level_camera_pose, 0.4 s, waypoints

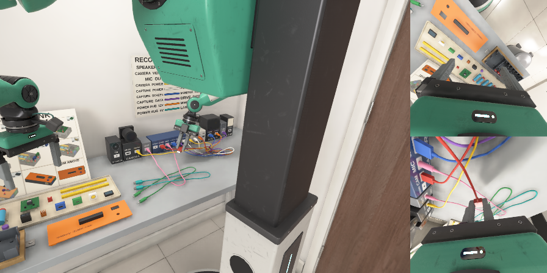R -89 463 961, -26 94 -24, 93 18 -31, 19. L -423 335 508, 0 100 0, -36 0 -93, 110. Base. Camera 548, 2 39 92, 100 -5 0
R478616490474594476593518469019 L394584377500600500464500407110 B500500500

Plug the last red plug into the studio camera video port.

R467615485466593484572515432000
